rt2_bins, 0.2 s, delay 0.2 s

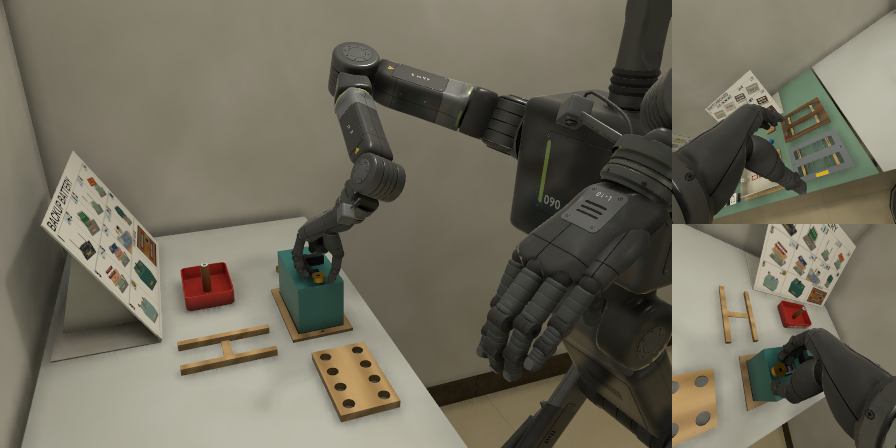R 413 -240 124, -1 0 -100, 69 -73 -1, 33, tips 15 23 125, 23 71 125, 6 70 125, -10 40 64, -21 39 57. L 418 283 340, 0 0 -100, -100 0 0, 96, tips 15 12 123, 21 -106 124, 4 -106 125, -13 -107 122, -28 -104 102. Base. Camera 751 561 627, -38 -82 -42, -91 42 0

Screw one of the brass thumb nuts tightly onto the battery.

0 128 128 128 128 128 205 169 128 128 128 128 128 128 128 128 128 128 128 128 128 128 128 128 128 128 128 128 128 0 128 128 128 128 128 128 128 128 128 128 128 128 128 128 128 128 128 128
